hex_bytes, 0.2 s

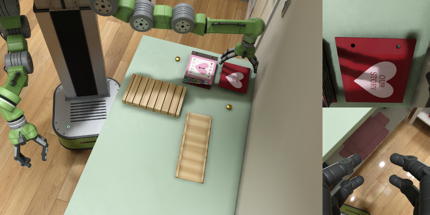R -408 1101 429, 26 83 -50, -89 0 -46, 40, tips 19 -28 146, 18 28 147, -18 28 146, -18 -28 147. L 448 1166 967, 0 100 0, 96 0 -28, 126, tips 19 86 139, 18 -86 139, -18 -86 139, -18 86 139. Base. Camera 1219, 5 85 52, 100 -6 0

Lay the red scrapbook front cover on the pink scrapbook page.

800800800800800800ADC8008008008008008008008008008008008007DA8008FD7F57E77FE000800800800800800800800800800800800800800800800
